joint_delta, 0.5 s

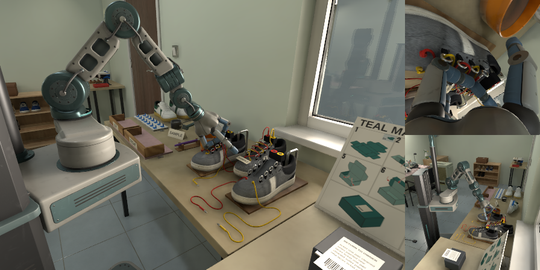R joints -72 110 35 116 -2 -14 -3, 533 -150 101, 55 -38 -74, 61 -42 67, 0, tips 0 -8 128, 98 0 155, 0 8 128, -99 0 155. Torso joints 585. Base. Camera -229 -583 456, 77 54 -35, 58 -82 0

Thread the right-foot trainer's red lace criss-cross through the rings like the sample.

R496529512488423497314500t500506495i499500501m500491492r502500501 B500500500
